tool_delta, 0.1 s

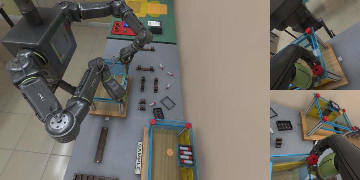R -65 680 393, 0 100 0, 77 0 -63, 22, tips 15 28 124, 24 66 125, 7 63 125, -10 43 55, -22 42 51. L -37 679 669, 0 100 0, 100 0 2, 21, tips 13 -27 124, 24 -64 126, 5 -62 125, -10 -43 56, -22 -42 51. Base. Camera 892, 2 83 55, 100 -3 0

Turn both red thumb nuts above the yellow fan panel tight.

R502499500501499493507t499495500i500503500m500503500r500500500l500500500 L504503501499501493506t501504500i501496500m500496500r500500500l501500500 B500500500
